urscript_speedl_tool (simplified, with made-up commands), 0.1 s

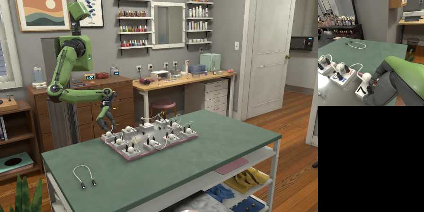R -272 520 1282, 51 78 -35, -66 9 -75, 15, tips 15 25 124, 16 68 126, 6 44 74, -10 40 66. Base. Camera 1415, -1 29 96, 100 2 0

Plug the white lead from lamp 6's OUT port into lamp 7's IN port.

speedl(in_tool([-0.001, 0.011, -0.013, -0.06, 0.01, 0.07]), a=5)
rq_move(228)
set_thumb([-0.002, 0.046, -0.005])
set_index([0.001, -0.058, -0.009])
set_middle([0.000, 0.000, 0.000])
set_ring([0.000, 0.000, 0.000])
set_base([0.000, 0.000, 0.00])
